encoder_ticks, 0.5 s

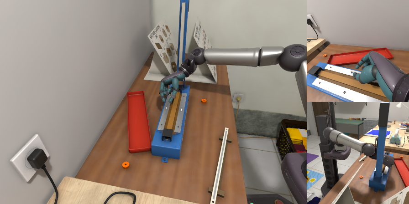R joints 83 59 66 66 -2 56 -15, 558 -333 100, 16 65 -74, 97 -25 -1, 4, tips 15 33 124, 16 61 126, 6 44 74, -10 40 66, -21 39 59. Torso joints 514. Base. Camera 607 360 596, 1 -81 -59, -100 1 -4
2990,2723,2795,2804,2022,2690,1881,4,15,33,124,16,61,126,6,44,74,-10,40,66,-21,39,59,514,0,0,2048

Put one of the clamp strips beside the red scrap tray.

2993,2739,2789,2823,2020,2667,1867,4,16,32,124,16,61,125,6,44,74,-10,40,66,-21,39,59,514,0,0,2048
